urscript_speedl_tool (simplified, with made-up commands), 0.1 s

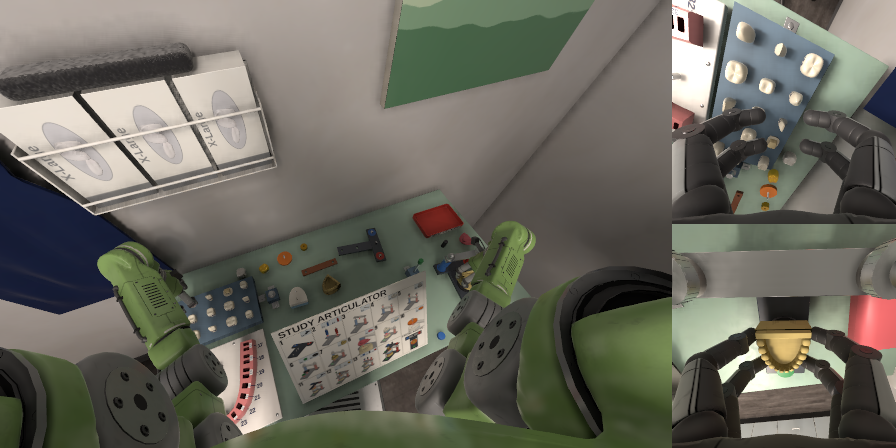R 468 810 322, 0 100 -5, 98 1 22, 55, tips 19 -35 146, 18 35 146, -18 26 146, -18 -26 146. L -465 750 235, 0 100 0, -69 0 72, 37, tips 18 26 130, 18 -26 131, -18 -26 130, -18 26 130. Base. Head -7 56. Camera 1677, 0 83 56, 100 0 0

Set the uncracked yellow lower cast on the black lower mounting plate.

right: speedl(in_tool([0.004, -0.001, 0.026, 0.00, 0.00, 0.00]), a=5)
right: rq_move(174)
right: set_thumb([0.000, 0.000, 0.000])
right: set_index([0.000, 0.010, -0.005])
right: set_middle([0.000, 0.000, 0.000])
right: set_ring([0.000, 0.000, 0.000])
left: speedl(in_tool([0.000, 0.000, 0.000, 0.00, 0.00, 0.00]), a=5)
left: rq_move(181)
left: set_thumb([0.000, 0.000, 0.000])
left: set_index([0.000, 0.000, 0.000])
left: set_middle([0.000, 0.000, 0.000])
left: set_ring([0.000, 0.000, 0.000])
set_base([0.000, 0.000, 0.00])
set_head([0.00, 0.00])
